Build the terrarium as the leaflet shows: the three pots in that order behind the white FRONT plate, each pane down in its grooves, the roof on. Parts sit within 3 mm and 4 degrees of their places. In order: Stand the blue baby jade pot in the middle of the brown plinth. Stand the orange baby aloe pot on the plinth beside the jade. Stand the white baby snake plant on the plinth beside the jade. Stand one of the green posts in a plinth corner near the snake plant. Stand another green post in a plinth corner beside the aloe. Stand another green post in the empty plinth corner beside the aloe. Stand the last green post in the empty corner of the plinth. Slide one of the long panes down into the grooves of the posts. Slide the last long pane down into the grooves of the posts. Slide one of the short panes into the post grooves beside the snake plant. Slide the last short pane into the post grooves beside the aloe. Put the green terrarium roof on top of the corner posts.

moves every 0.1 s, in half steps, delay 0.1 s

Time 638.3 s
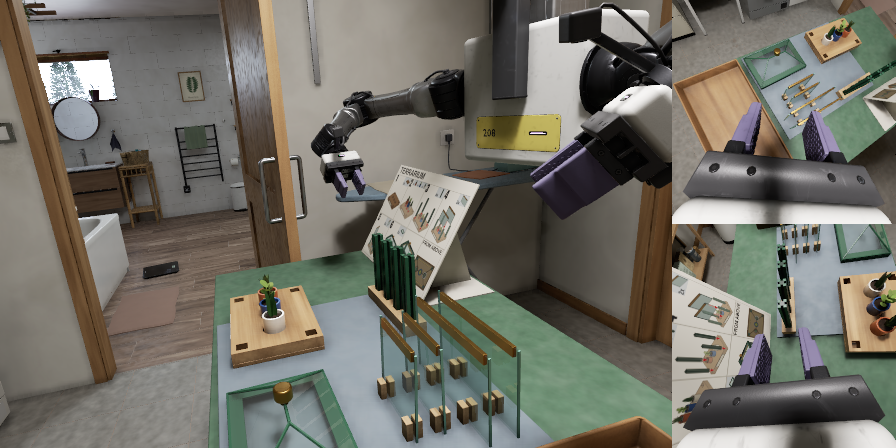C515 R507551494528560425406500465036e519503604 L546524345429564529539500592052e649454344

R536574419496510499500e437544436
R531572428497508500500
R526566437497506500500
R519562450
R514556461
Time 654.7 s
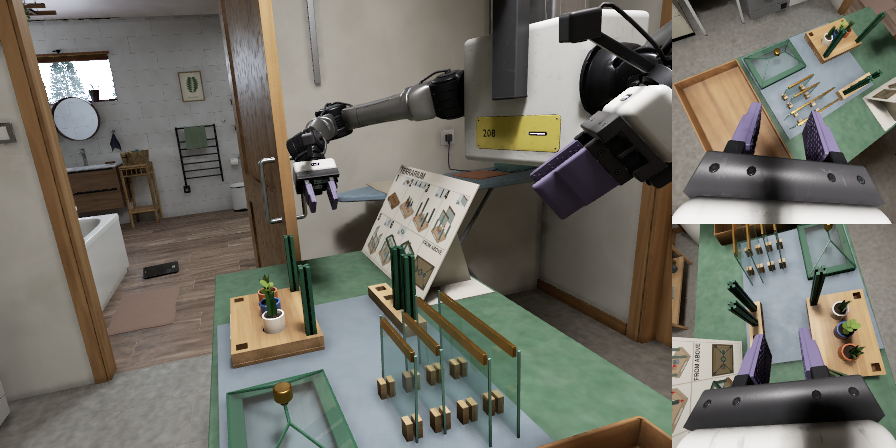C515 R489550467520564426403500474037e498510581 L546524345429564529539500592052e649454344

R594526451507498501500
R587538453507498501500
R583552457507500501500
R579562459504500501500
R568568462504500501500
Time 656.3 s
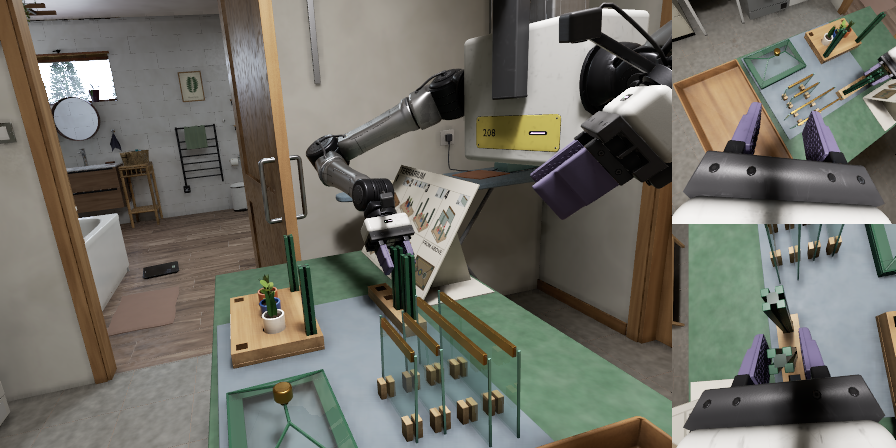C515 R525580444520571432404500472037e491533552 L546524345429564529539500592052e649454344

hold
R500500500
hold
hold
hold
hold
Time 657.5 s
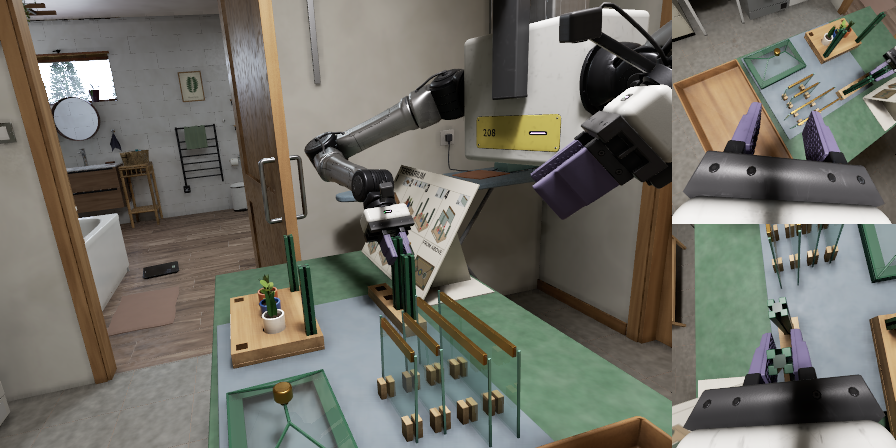C515 R525574444520571432404500472020e490531552 L546524345429564529539500592052e649454344

R461446548503524497500e505460559
R447460569503532497500e517462581
R441474576504536498500
R438482579504538498500
R437484578503538497500
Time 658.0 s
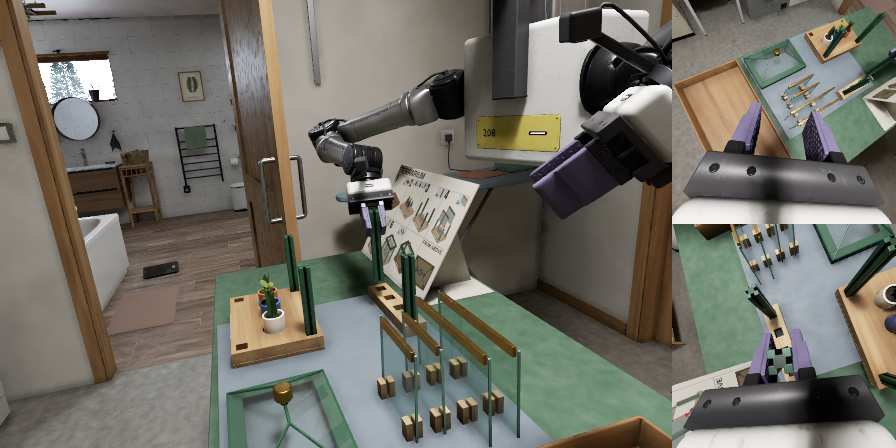C515 R515563456506572431400502493020e493522567 L546524345429564529539500592052e649454344

R434484575503538497500
R431484572504538496500
R426488565504538496500
R420492557501540496500e529472543
R414494549501540496500
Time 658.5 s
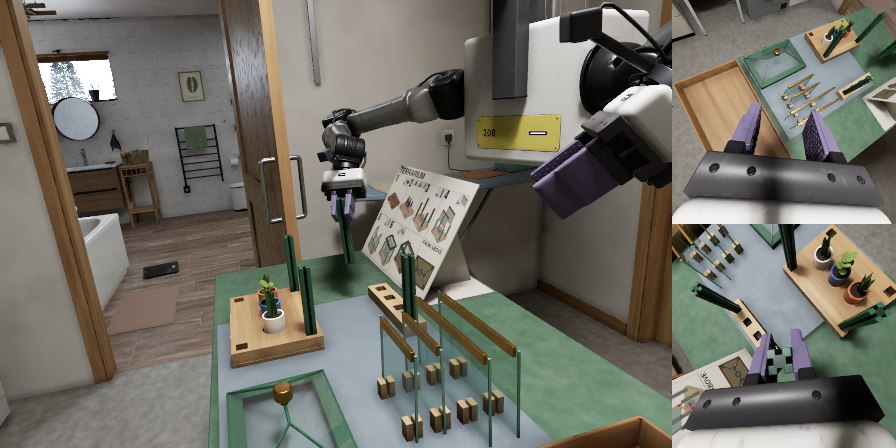C515 R496559477484574435405505530020e503515586 L546524345429564529539500592052e649454344

R408494540503538497500
R404496534503538497500
R402500526501538496500
R403504519501538496500
R403504511501538496500
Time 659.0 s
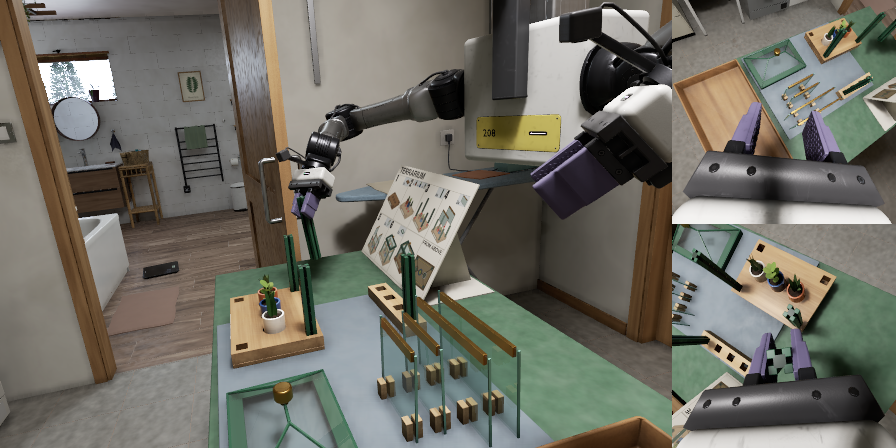C515 R472559486466576445421508560020e506512591 L546524345429564529539500592052e649454344

R405506497500540497500e472510463
R406510487500540497500e466512452
R410514474500538497500e461518439
R414516464498538496500e459524429
R416518455498538496500e457526417
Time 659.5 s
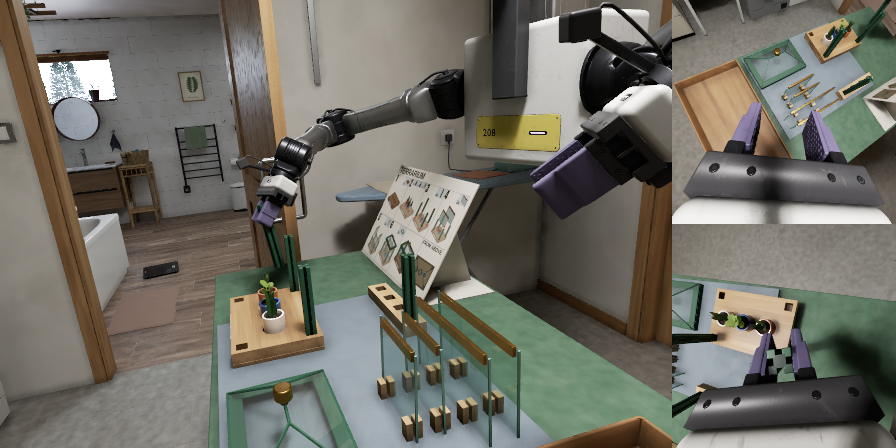C515 R448561483453578459446511583020e498515581 L546524345429564529539500592052e649454344

R420518451498538496500
R427518452500534497500
R439522460500530497500
R456530471499522499500
R474536481500514500500
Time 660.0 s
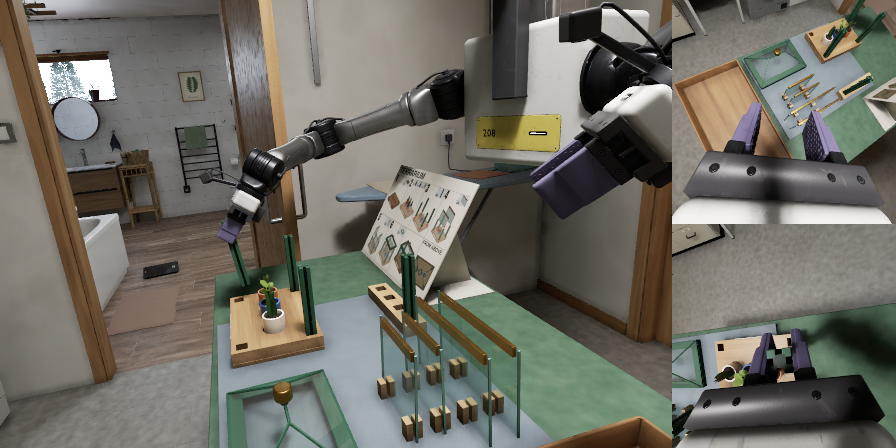C515 R431566473446579472471513595020e490521560 L546524345429564529539501592052e649454344

R488532492
R497522497
hold
hold
R501500499
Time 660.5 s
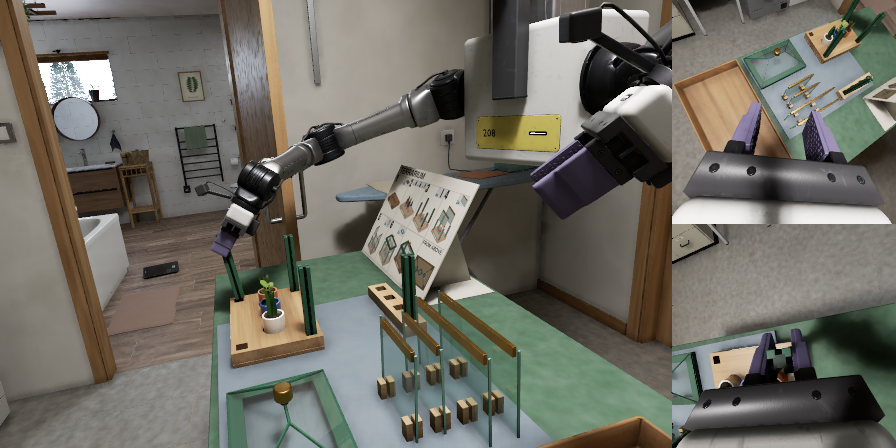C515 R427572471444579476477513596020e489524555 L546524345429564529539500592052e649454344

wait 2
R499504501
R497508500499500499500
R496510502
R496506502
R493502505
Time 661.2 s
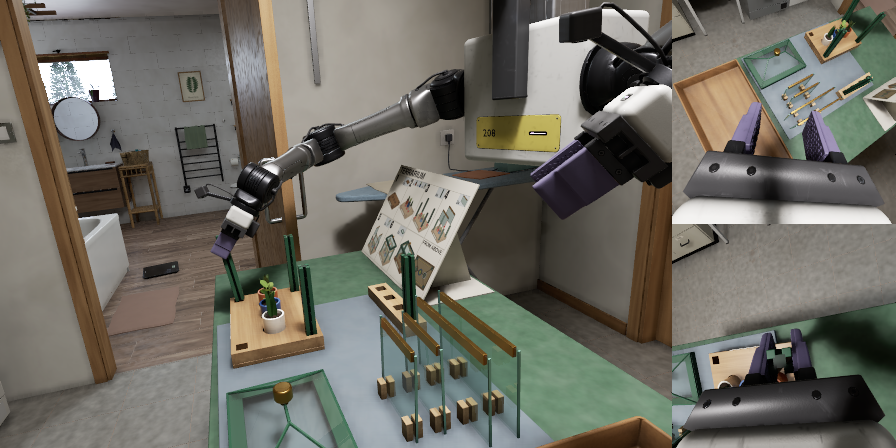C515 R427574471445579475477514596020e489525555 L546524345429564529539500592052e649454344

R493502505500500503500
R501504499505500510500
R512504492509500517500
R519508488512500522500
R521512486512500522500e500510489
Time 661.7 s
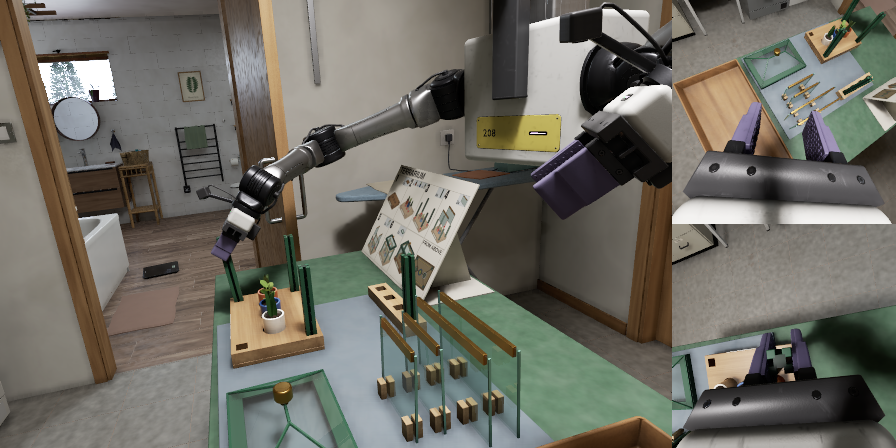C515 R427574471442578477477512597020e489526554 L546524345429564529539500592052e649454344

R517516488509500517500
R510514493506500508500
R506512497503500503500
R501510499
hold
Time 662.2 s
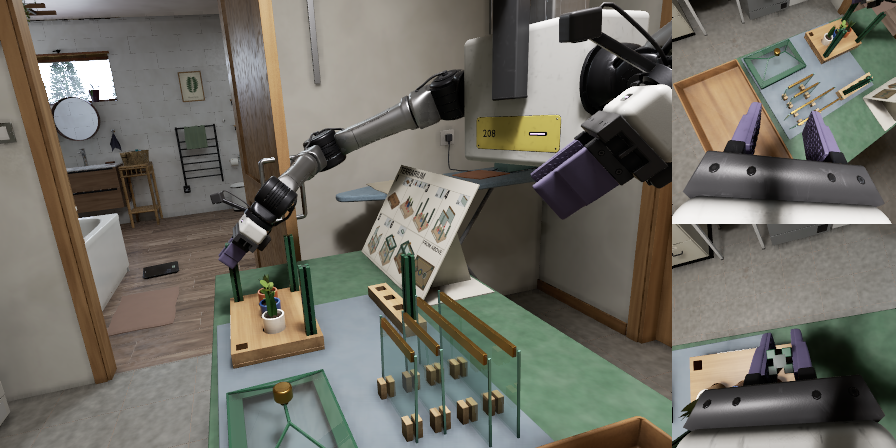C515 R431578469431571483476500597020e489528552 L546524345429564529539500592052e649454344

hold
R500502500500500500516
hold
hold
hold
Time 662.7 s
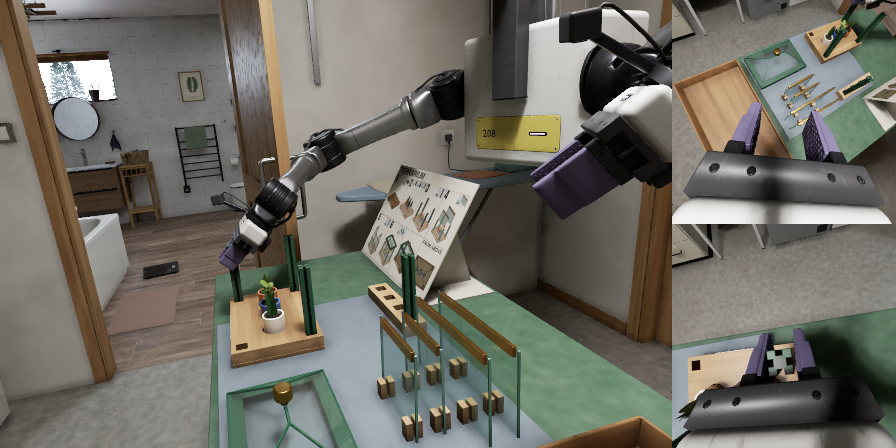C515 R431578469432571483476500597025e489529552 L546524345429564529539500592052e649454344

hold
hold
R503498500
R507488501
R513472504
R524450503500498500500
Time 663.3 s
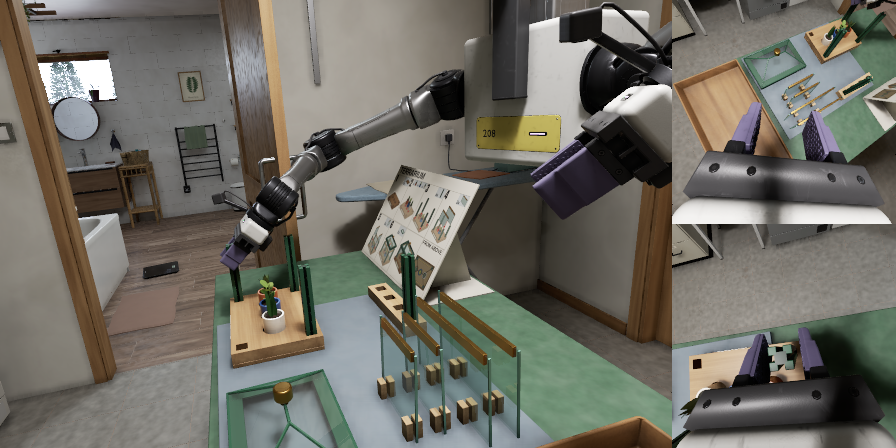C515 R432577469431571483476500597036e489529552 L546524345429564529539500592052e649454344

R537436501500494500500
R558448491500482500500
R571472479500470500500
R578492471500462500500e505490521
R578500469500460500500e504488520
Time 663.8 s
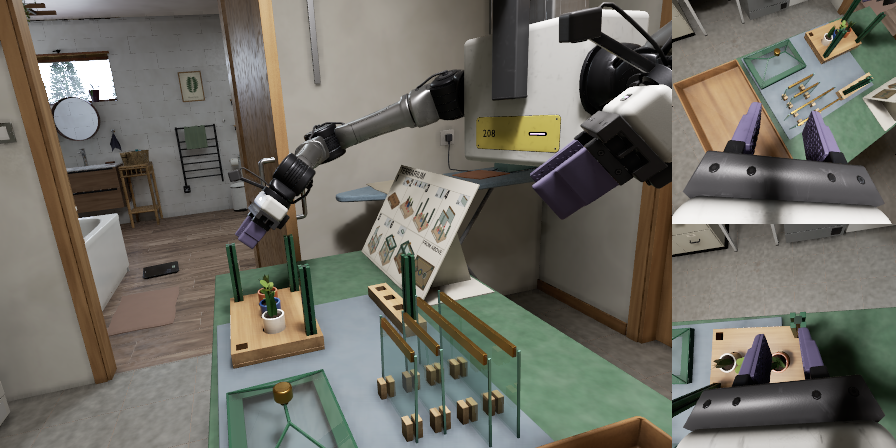C515 R445566467435571473462500592036e490524558 L546524345429564529539500592052e649454344

R574500470500462500500e503494514
R575502469500462500500
R578500469499460499500
R577500470499460499500
R575500472500462500500
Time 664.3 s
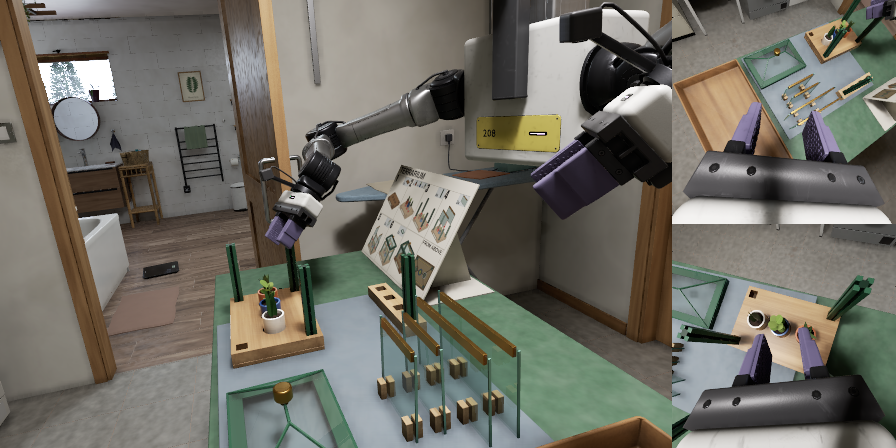C515 R465566459448570452432500574036e491523562 L546524345429564529539500592052e649454344

R577500470500462500500
R579500470500460500500e495492493
R578500471500460500500
R577500473500462500500
R578500471499462499500
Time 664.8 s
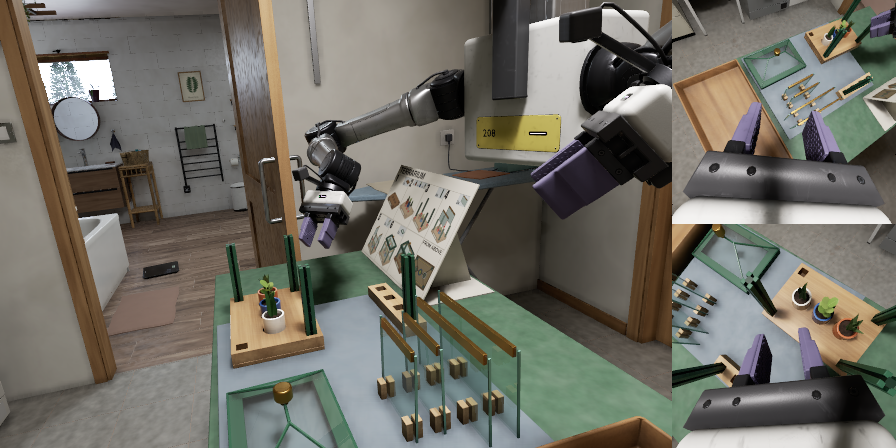C515 R484566451467570437412500547036e490522561 L546524345429564529539500592052e649454344

R579500470500460497500
R578500471500460500500
R578498474500462500500e489490471
R578500474500462500500
R578500474500460500500
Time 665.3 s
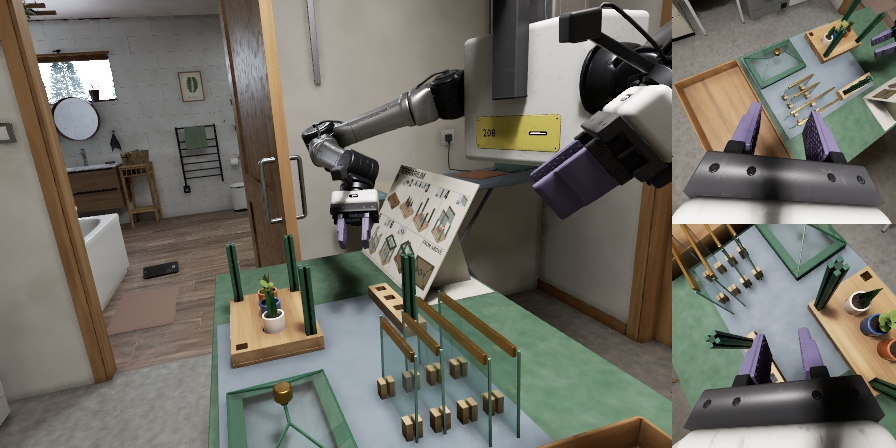C515 R504566444490570430401500514036e488522556 L546524345429564529539500592052e649454344

R578502474500460500500
R575502474500462500500
R571506476500462500500e487488452
R557522477501468499500
R542538476501476499500
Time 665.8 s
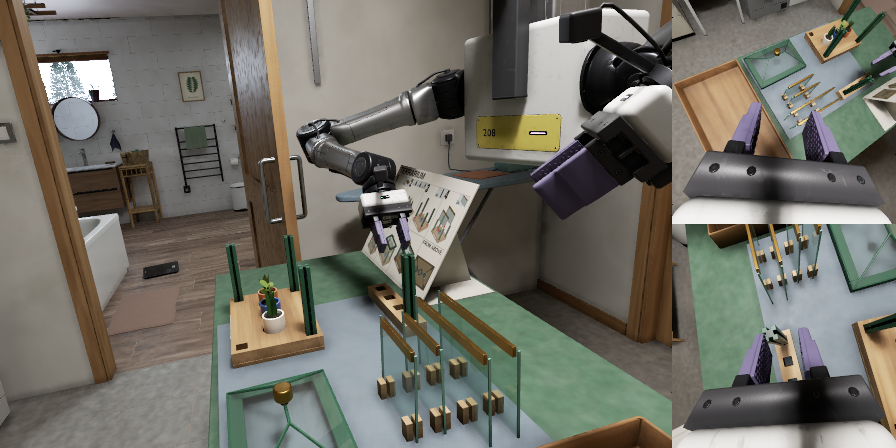C515 R524567438514570430402500480036e485521545 L546524345429564529539500592052e649454344

R526550475
R515552475500496500500
R506544479
R504534484
R501518490
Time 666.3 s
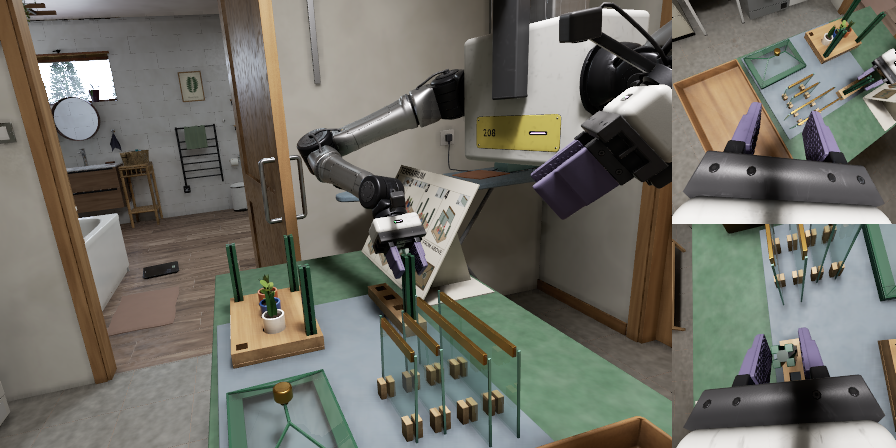C515 R529578432520571432404500472036e486527536 L546524345429564529539500592052e649454344

hold
R500500500
hold
R500500500500500500464
hold
hold
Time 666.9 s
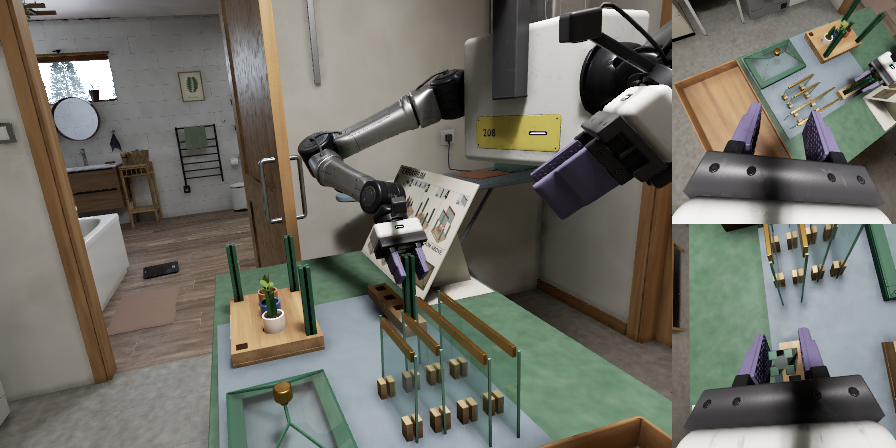C515 R529580431519571432404500473036e487529535 L546524345429564529539500592052e649454344

hold
hold
hold
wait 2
R500486500e494484497
R500470500
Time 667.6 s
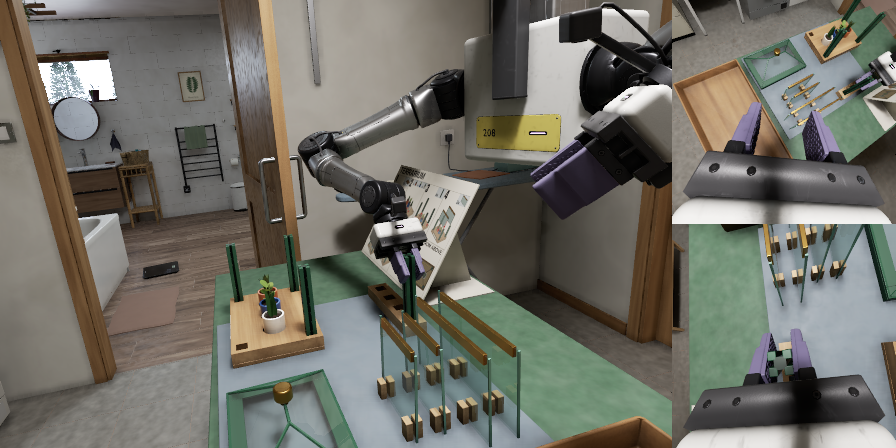C515 R529580431519571432404500473020e487529535 L546524345429564529539500592052e649454344

R497450500
R493442496500504500500
R469446480501516499500e491472492
R448460465503528497500e495482479
R432478453503538497500e498496473
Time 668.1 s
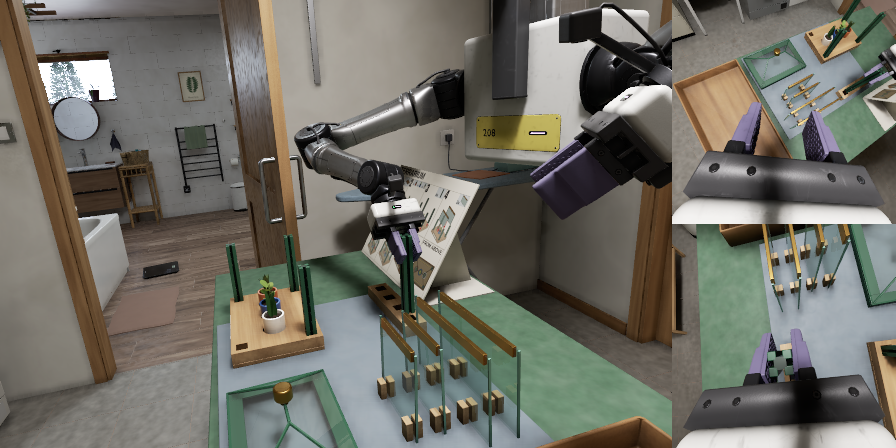C515 R526569430517571431403501477020e485522534 L546524345429564529539500592052e649454344

R427492452503540497500
R427498455503542497500
R426498456503542497500
R422498461503542497500e503508467
R421498465504540496500e503504467
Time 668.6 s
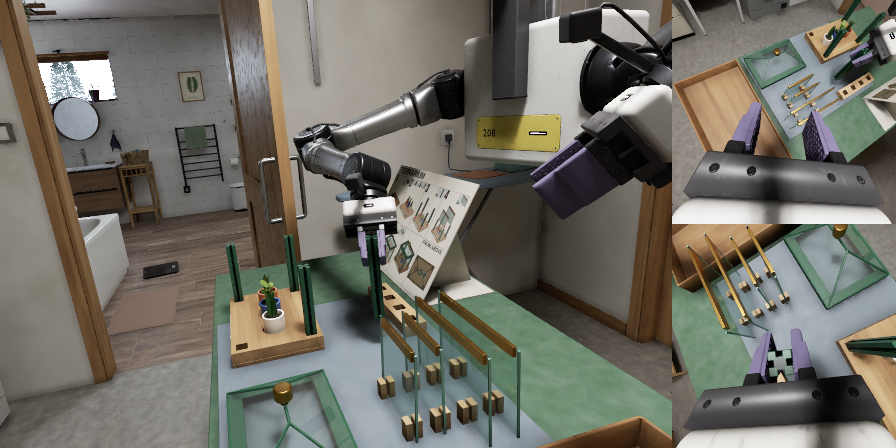C515 R510566419497572431400504508020e485524527 L546524345429564529539500592052e649454344

R421498471504540496500e503504470
R420500475501542496500e503502470
R419502479501542496500
R416500485501540496500
R416500491501540496500
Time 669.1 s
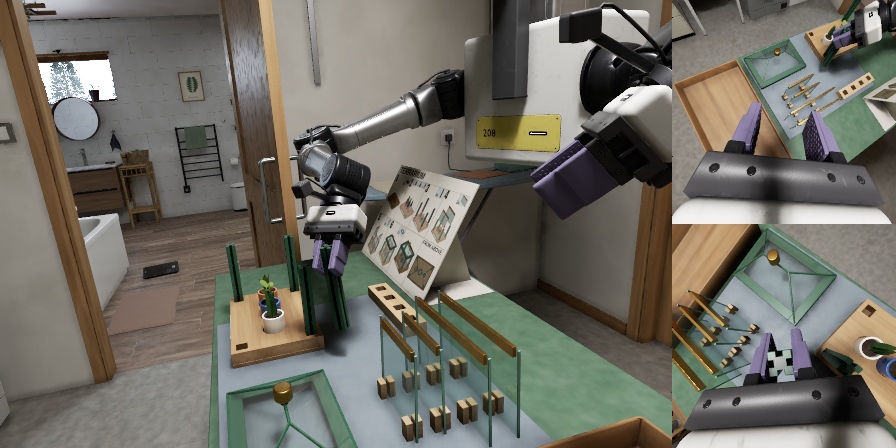C515 R488566410474575439411507546020e485524519 L546524345429564529539500592052e649454344

R418500495501542496500
R418500500501542496500
R418500506501540496500
R417500513500540497500
R420500519498540496500e500490489
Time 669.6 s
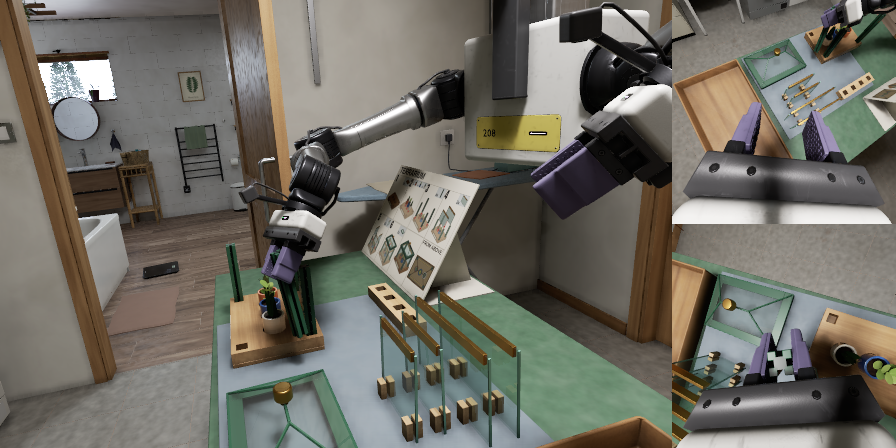C515 R466566410458577452434510574020e487525513 L546524345429564529539500592052e649454344

R422500526498542496500e500492489
R422498531498540496500
R429502533498536496500
R439506531498532496500
R454516523500526497500
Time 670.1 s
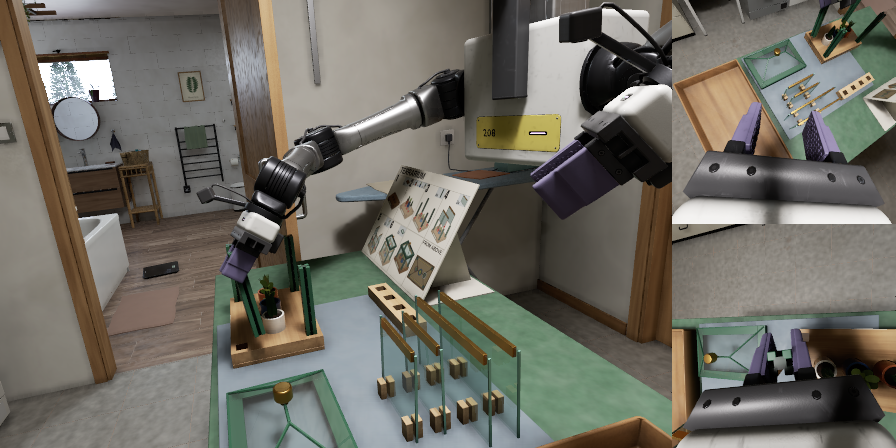C515 R446566416447579468464513592020e487524511 L546524345429564529539500592052e649454344

R468528517500518500500
R485530508500510500500
R496522504
R499510501
R499504501
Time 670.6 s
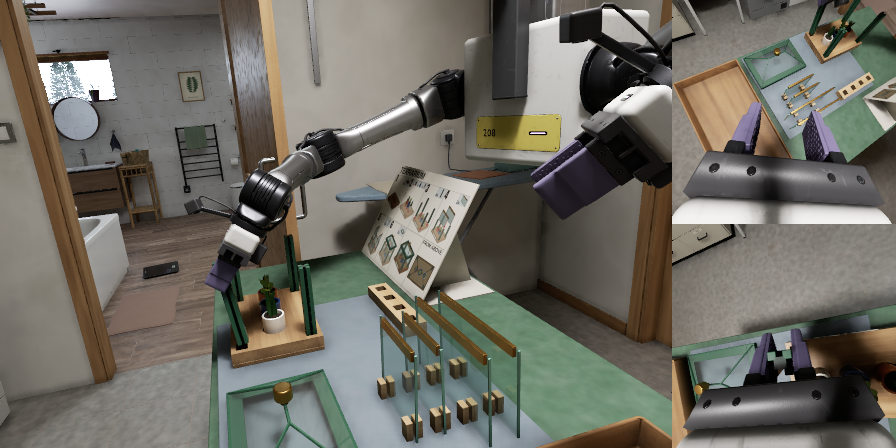C515 R439571420444579475477514596020e488527509 L546524345429564529539500592052e649454344

hold
hold
hold
R499506501
R497512503
R497512503
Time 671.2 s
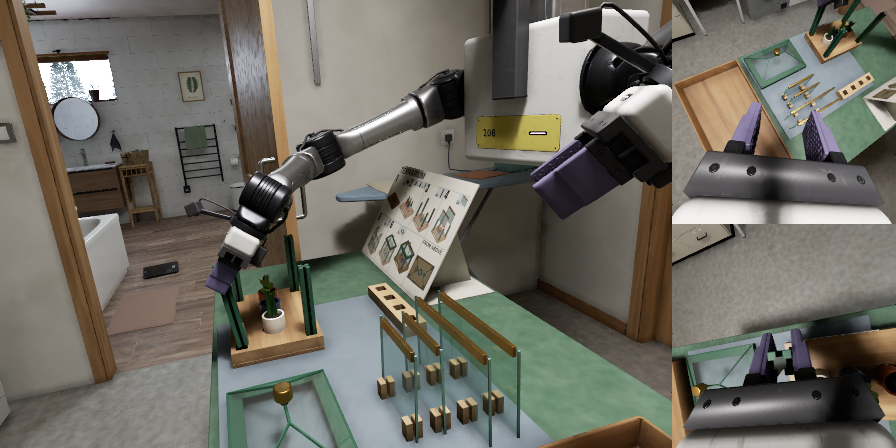C515 R439573420444579475477514596020e488527509 L546524345429564529539500592052e649454344

R496506502
R493504502
R493504505
R503504500505500507500
R512504492509500517500
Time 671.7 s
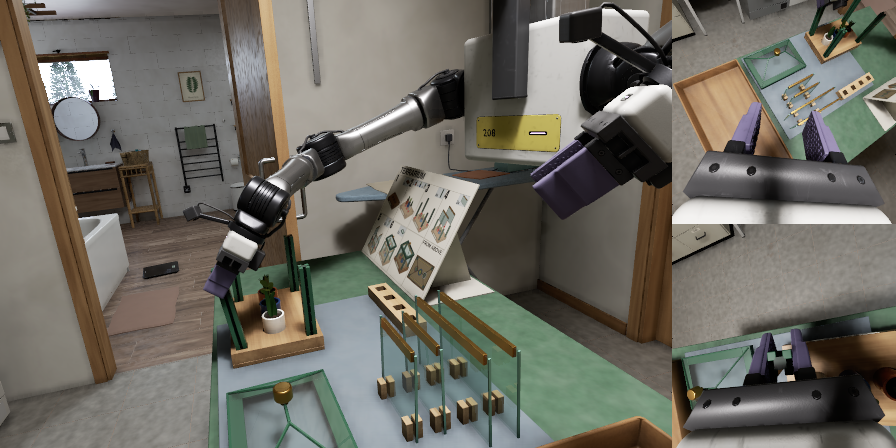C515 R438574421444579475477514596020e488528510 L546524345429564529539500592052e649454344

R519508488512500522500
R521510486512500522500
R517512488511500515500
R510514493507500510500
R506512497
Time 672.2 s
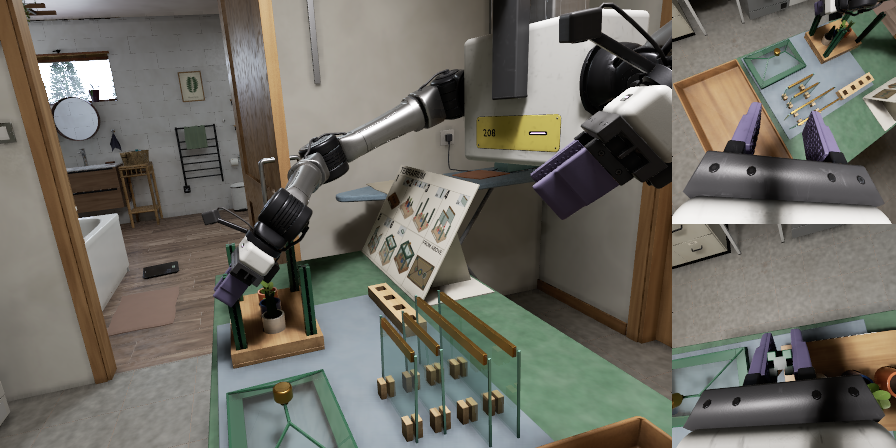C515 R442577418432572482476501597020e490529505 L546524345429564529539500592052e649454344

R503510500
hold
R500504500
hold
hold
R500504500500500500516
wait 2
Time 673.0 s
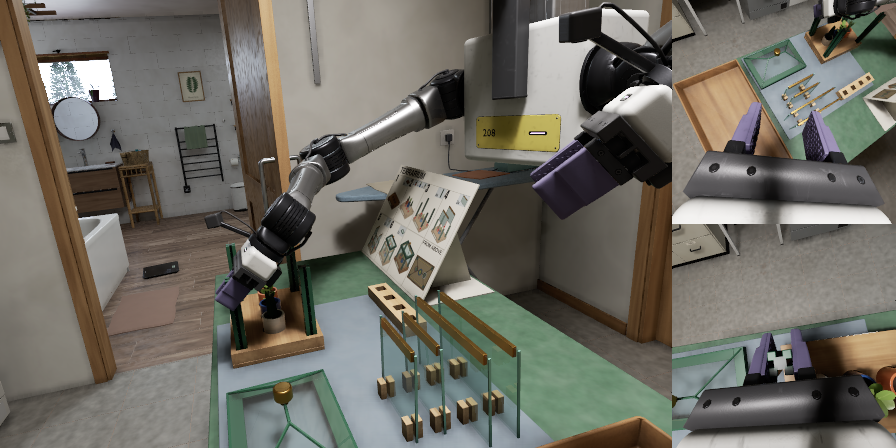C515 R443578418432571483476500597020e490530504 L546524345429564529539500592052e649454344

hold
hold
hold
R503492500
R509478502
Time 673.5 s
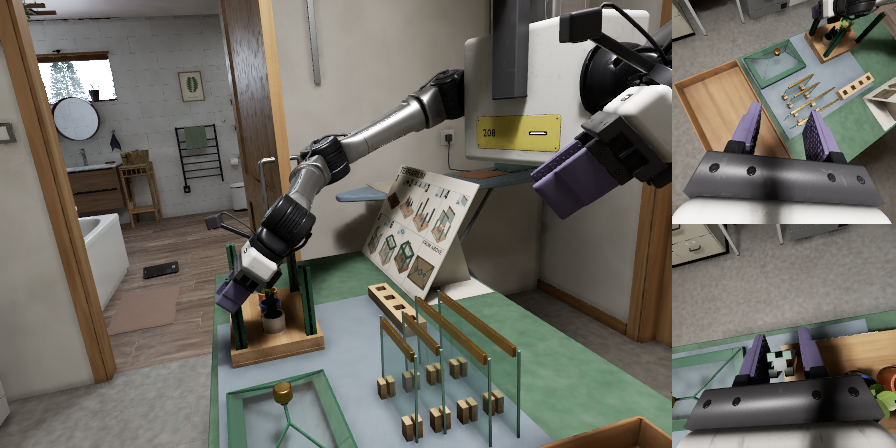C515 R443578418432571483476500597036e490530504 L546524345429564529539500592052e649454344

R521458503500498500500
R535438503500494500500
R554440495500486500500e484468523
R570464483500472500500
R580486473499462499500
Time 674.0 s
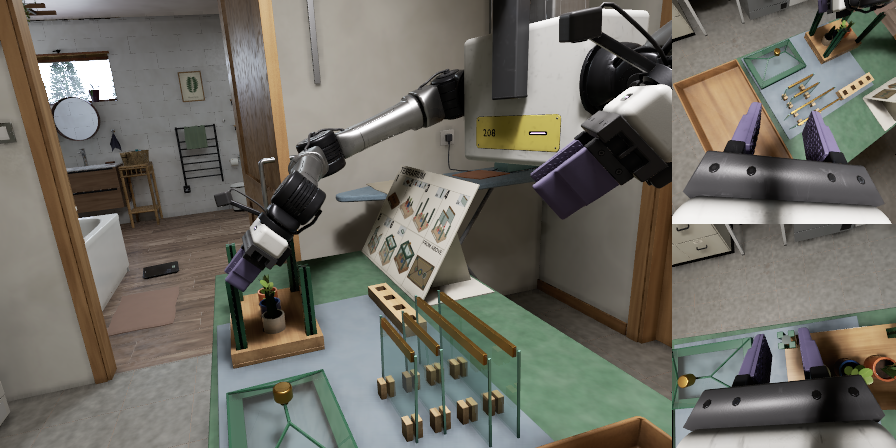C515 R450567418432571480471500596036e488526508 L546524345429564529539500592052e649454344

R582498470499460499500
R581500469500460500500
R582502467500458500500
R584500468500458500500
R582500470499460499500
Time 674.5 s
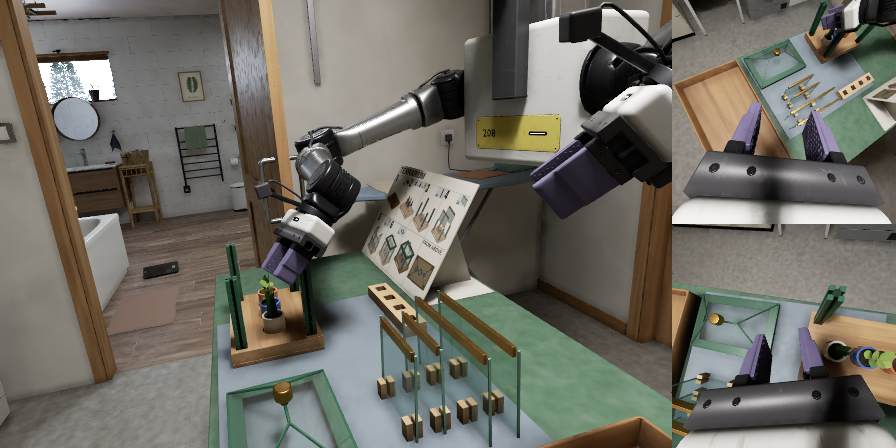C515 R470566410443571458441500580036e487525511 L546524345429564529539500592052e649454344

R582500470499460499500e500496494
R582500470500458497500
R582500470501458499500
R581500471500460500500
R582500473499460499500
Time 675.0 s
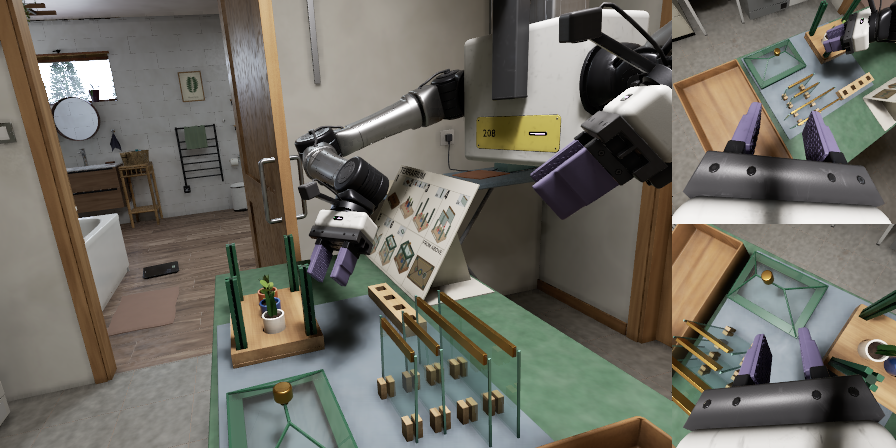C515 R492566403463571440416501554036e487525509 L546524345429564529539500592052e649454344

R582500473499458499500e503490479
R584498471500458500500e503486473
R582498473500460500500e504486469
R584500474500460497500e506490470
R583500476499460499500e507486466
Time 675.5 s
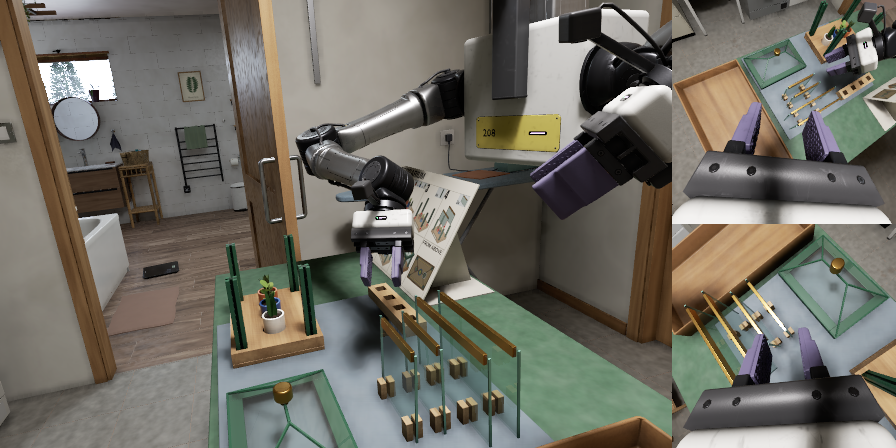C515 R513566396486571431402501521036e488523503 L546524345429564529539500592052e649454344

R584500474500458500500e510484460
R584500474500458500500e511482459
R581504471501460499500e515484454
R577516470501464499500e521490448
R561534469500474500500e525504449
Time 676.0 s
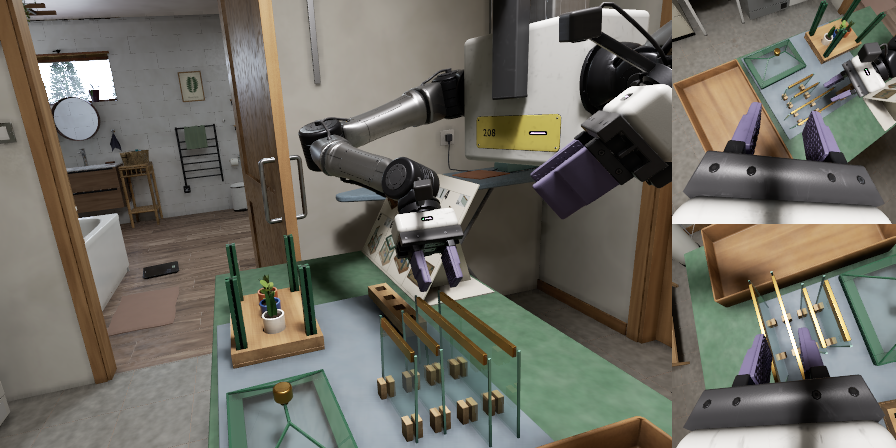C515 R532566390510571430401502488036e491519492 L546524345429564529539500592052e649454344

R538546470499486499500
R517550475
R508542480500498500500
R504528487
R501514493
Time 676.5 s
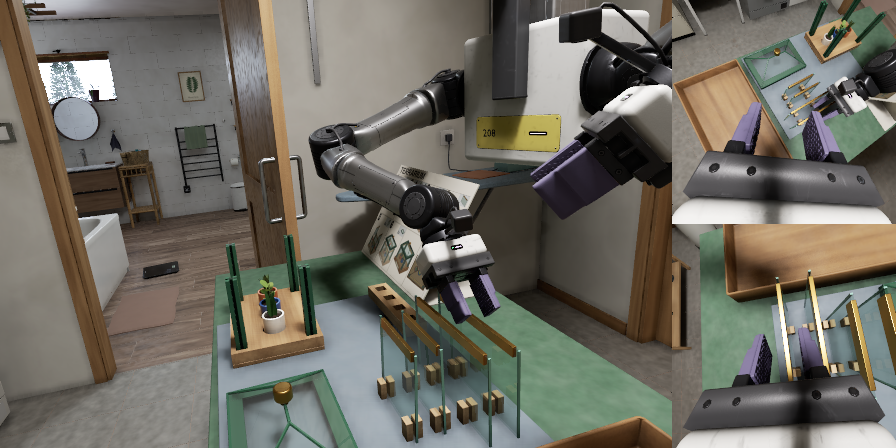C515 R544576382521571433404503473036e497524483 L546524345429564529539500592052e649454344

hold
hold
hold
R500498500500500500464
hold
hold
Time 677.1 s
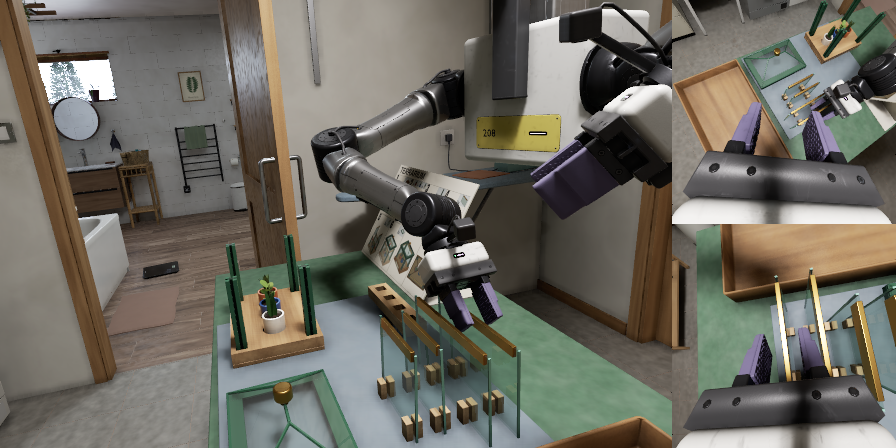C515 R544578381521571433404502472036e498525483 L546524345429564529539500592052e649454344

hold
hold
hold
hold
hold
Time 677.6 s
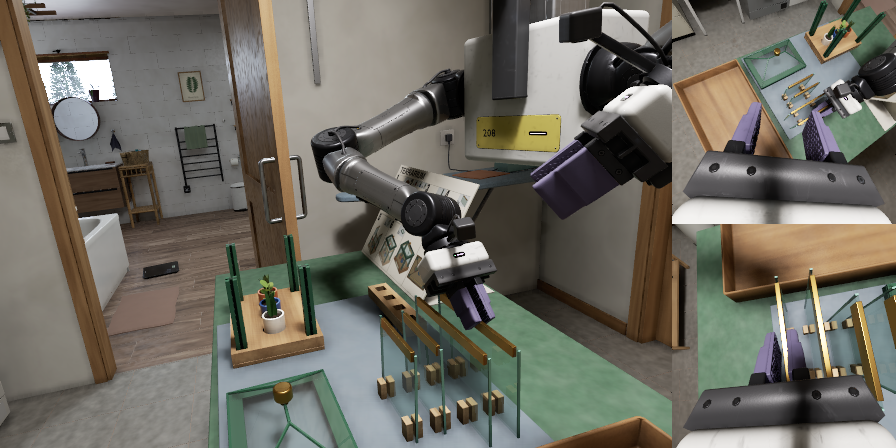C515 R544578381521571433404502472007e498525483 L546524345429564529539500592052e649454344

hold
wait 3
R500486500
R497470500
R497452500
R497442500e490458496
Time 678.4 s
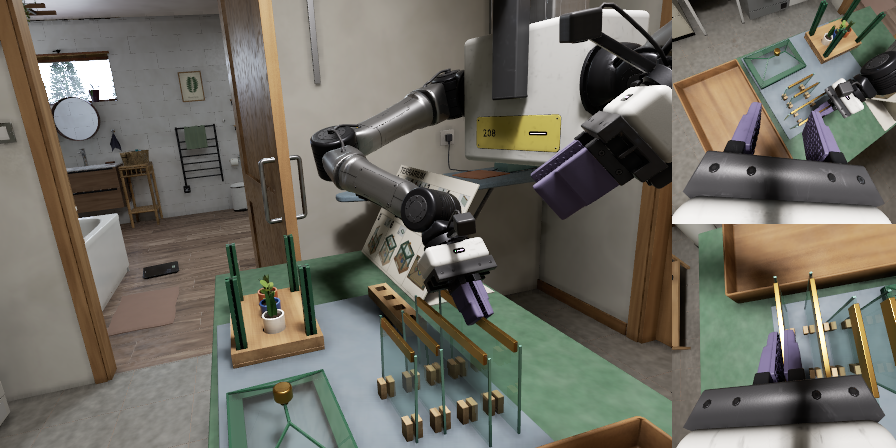C515 R544576381521571433404502472006e497523483 L546524345429564529539500592052e649454344

R499422499e488444495
R497404500e486436501
R488394510e482430511
R475396524500502500500e474428531
R454416544e468436552
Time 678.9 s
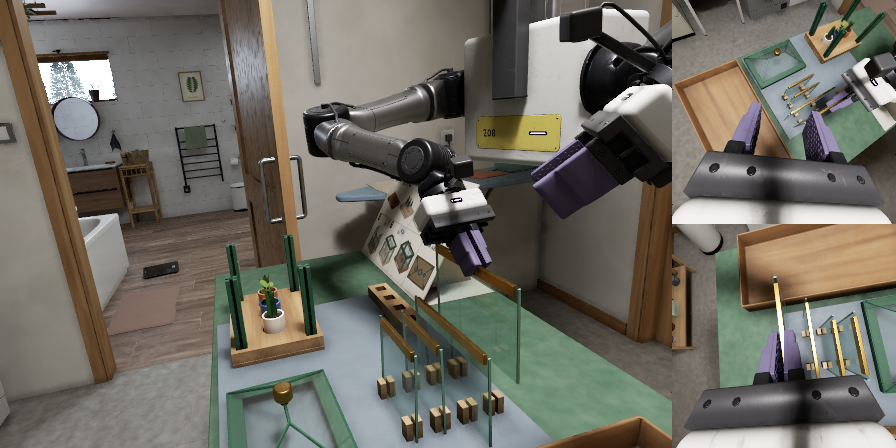C515 R543557381521571433404502472006e494509484 L546524345429564529539500592052e649454344

R437438559
R422462572
R418474577499500501500
R415484580e472484604 Le501500499
R417486581500502500500e479484603
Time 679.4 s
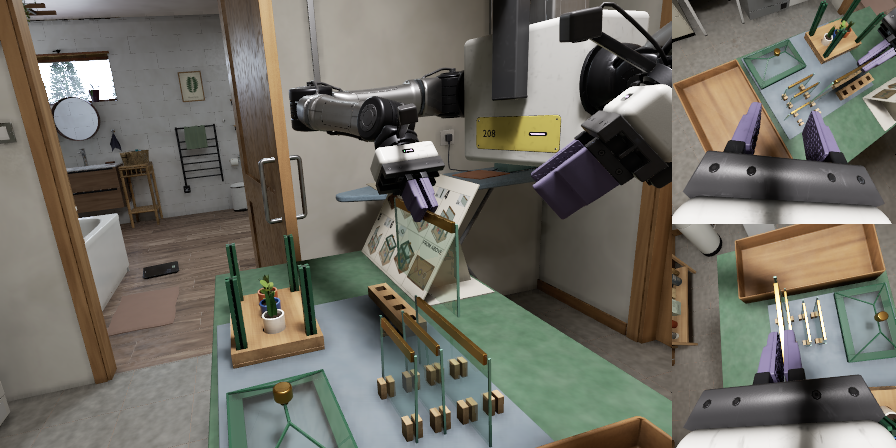C515 R527539397520571432404502473006e485498503 L546524345429564529539500592052e649454344

R415486580e484490603
R417486578e490494599 Le497498500
R417486578501500501500
R418486580
R417484581499502501500
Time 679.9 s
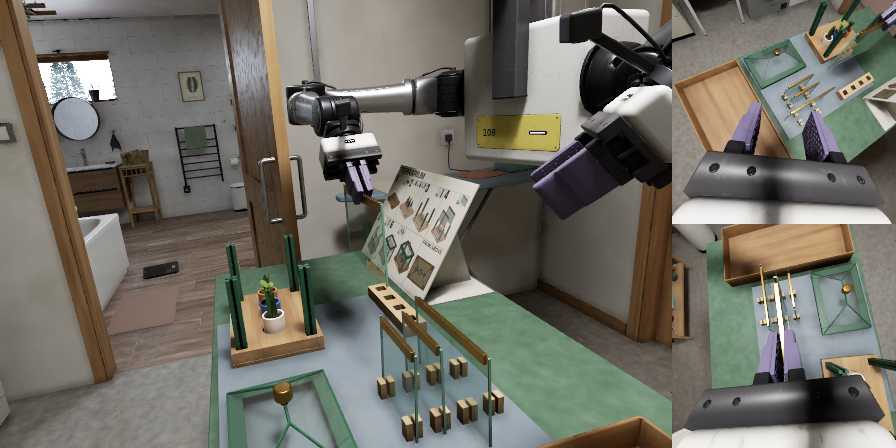C515 R506536417519571432403501474006e481496529 L546524345429564529539500592052e649454344

R417486578
R417486578
R419484575
R426488571e514500562
R435492562501502501500
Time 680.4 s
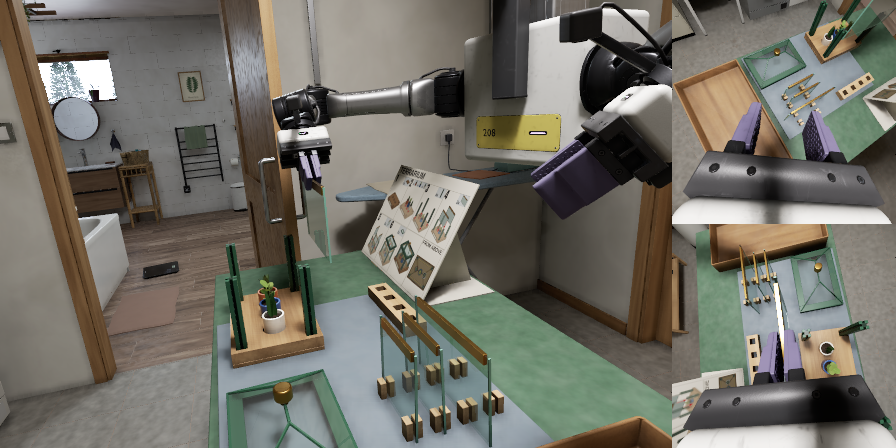C515 R485532438518570431403501475006e484498551 L546524345429564529539500592052e649454344

R451508544
R469524528
R485526513
R496520504
hold
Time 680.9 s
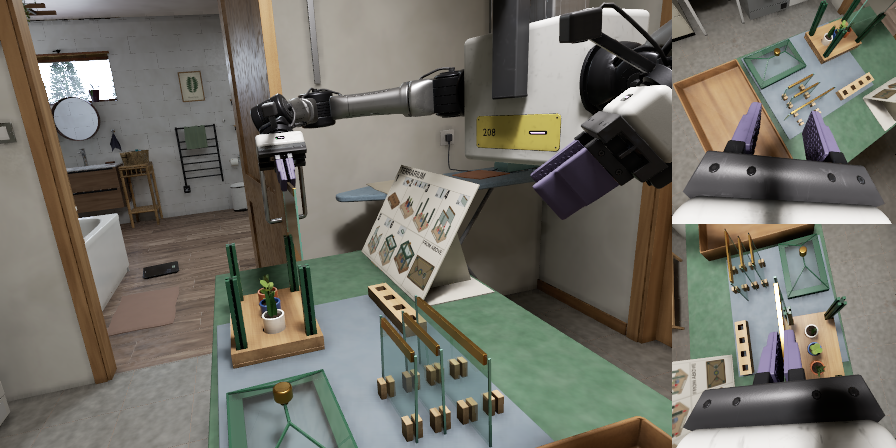C515 R473534448517571432403500476006e486500559 L546524345429564529539500592052e649454344

hold
hold
R500500500
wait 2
R500504500
R500510500
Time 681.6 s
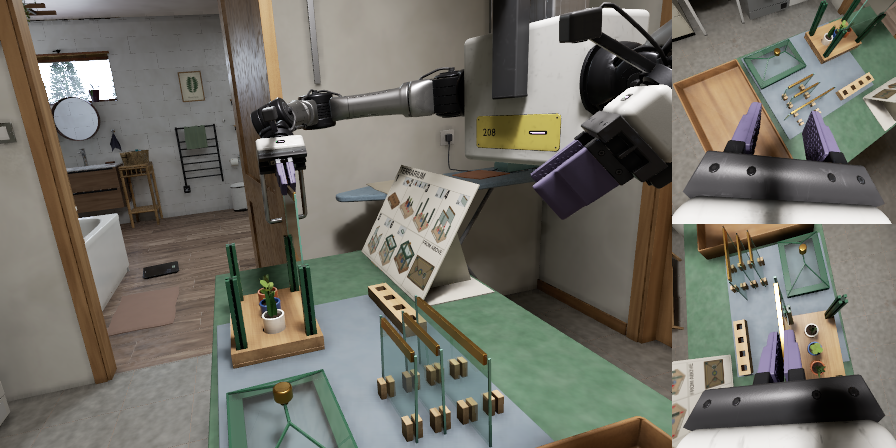C515 R473536448517571432403500476006e486501559 L546524345429564529539500592052e649454344

R500518500
R500526500
R500544500
R500562500
R500574500
